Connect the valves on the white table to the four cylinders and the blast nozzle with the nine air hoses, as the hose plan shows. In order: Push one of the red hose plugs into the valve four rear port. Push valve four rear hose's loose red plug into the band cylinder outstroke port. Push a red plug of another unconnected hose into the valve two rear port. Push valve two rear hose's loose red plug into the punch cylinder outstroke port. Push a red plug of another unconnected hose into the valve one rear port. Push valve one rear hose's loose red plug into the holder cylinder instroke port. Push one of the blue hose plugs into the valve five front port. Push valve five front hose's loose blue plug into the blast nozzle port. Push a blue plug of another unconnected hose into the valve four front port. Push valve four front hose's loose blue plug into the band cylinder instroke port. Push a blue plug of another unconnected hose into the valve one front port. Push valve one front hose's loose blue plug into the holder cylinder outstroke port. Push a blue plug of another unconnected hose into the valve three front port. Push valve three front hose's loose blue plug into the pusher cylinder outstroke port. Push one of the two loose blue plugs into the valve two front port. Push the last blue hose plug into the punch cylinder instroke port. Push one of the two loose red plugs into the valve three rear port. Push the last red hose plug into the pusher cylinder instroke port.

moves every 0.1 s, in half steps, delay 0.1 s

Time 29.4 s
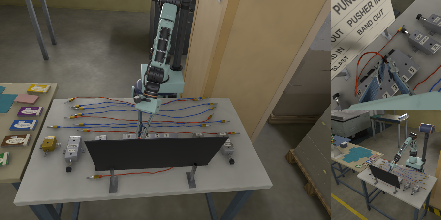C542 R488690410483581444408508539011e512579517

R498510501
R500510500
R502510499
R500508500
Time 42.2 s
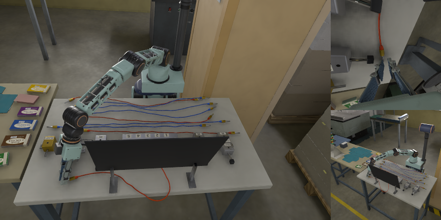C542 R414711367477590463556482419016e474632467

R502488499499500502500
R504474501498500507500
R507460502498500509500
R511454503496500514524
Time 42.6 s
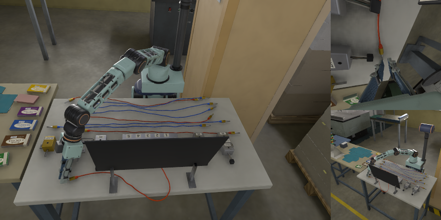C542 R414707367474589462557483420016e476630468

R517466508493502521500
R529482513491502527500
R532496516492500529500e595460506
R530502518492500529500e600478501
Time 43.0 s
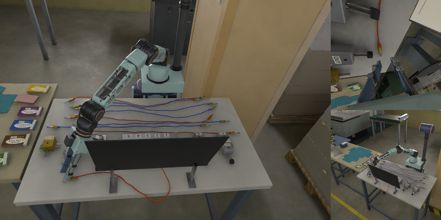C542 R419701369459581458559488420039e488618470

R530504518492502531500e601492498
R532504518492502531500e607508497
R530504517491500527500e606524493
R525502514493500525500e598534493
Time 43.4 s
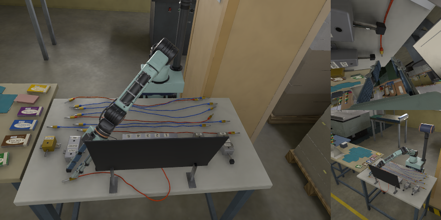C542 R426701373443567453561496421040e509616470

R519502509495502520500
R514502506496502514500
R507502504
hold
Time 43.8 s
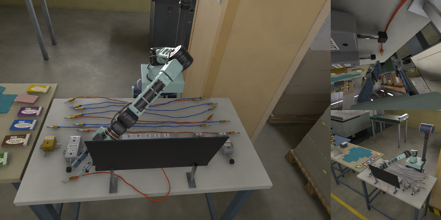C542 R429701375435557450561500421040e526622469

R500500500501500502500
R500500500
hold
R498500501500500500482
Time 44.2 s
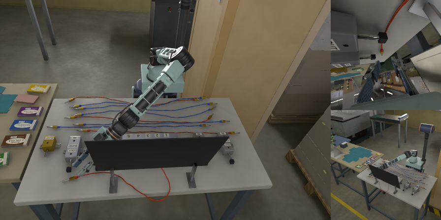C542 R430701375434556450561501421040e528623469

hold
hold
hold
R500502500500502500500
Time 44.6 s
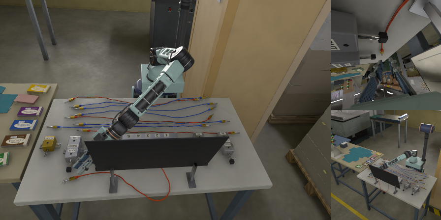C542 R429701375434556450561501421022e528623469

R494504500500510500500
R489508499502520499500
R487514498502526499500
R487520498500528500500
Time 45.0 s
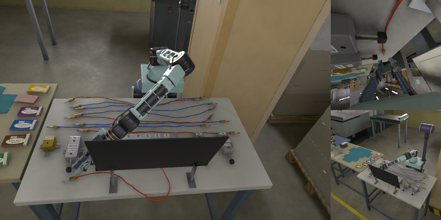C542 R428703375430557457553501415022e530628467

R491530498500520500500
R496538499
R498536501
R500530500
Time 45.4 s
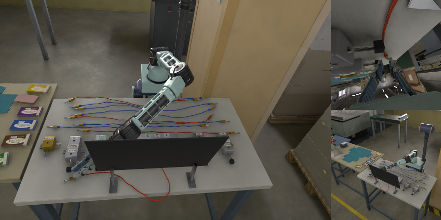C542 R426709375425557466542501409022e531639463

R500522500
R500518500
hold
hold
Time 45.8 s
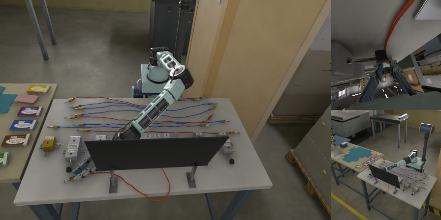C542 R426713374425556465543501410022e531643462

hold
R500504500500502500490
R500504500500502500490
R500504500502500499490
R500504500502500499484
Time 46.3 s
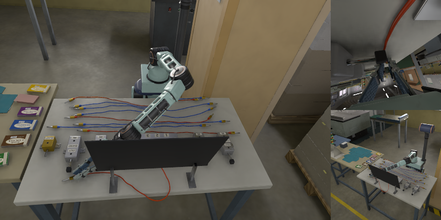C542 R426713374425556466542501409016e531643462

hold
hold
hold
hold
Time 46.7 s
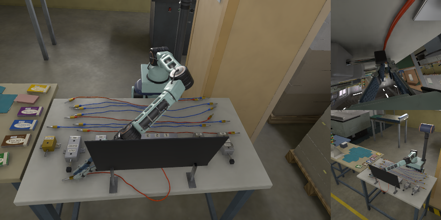C542 R426713374425556466542501409011e531644462

R501502504
R510502507
R522500512
R529500513
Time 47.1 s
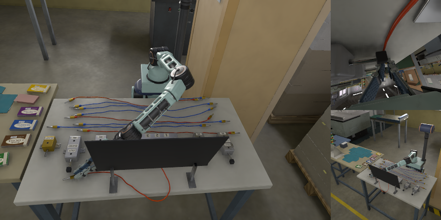C542 R427713375425556466542501409010e532643462

R526496511
R518480505499500498500
R511458501
R510436497499502496500e499462513
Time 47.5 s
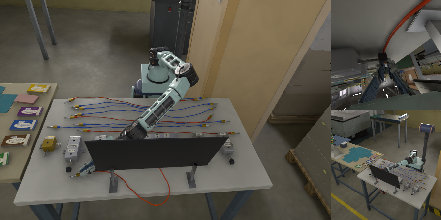C542 R432710377425557466542501409010e536641465

R512420497
R513408496499504496500
R512402499499504496500
R509402510498506492500
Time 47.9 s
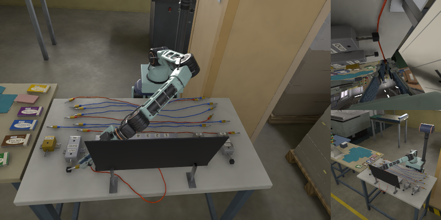C542 R435693376426558467540499408010e536631468

R505406526494510487500
R494430554490516480500e492434538
R483456580489520476500
R478468590488522474500
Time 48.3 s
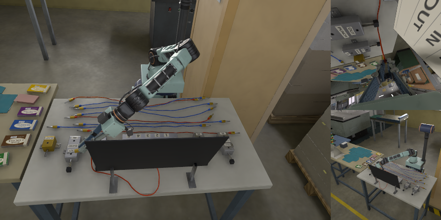C542 R435675385430565470531489406010e534616475

R478470591490524472500
R478472591490524472500
R478472591490524472500e469440552
R478472590488522472500e470446554
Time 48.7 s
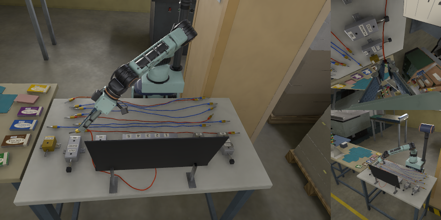C542 R430669405440576474511476404010e529600487

R477470588490522472500
R478470590490522474500
R479472587490522474500
R478476577488522472500
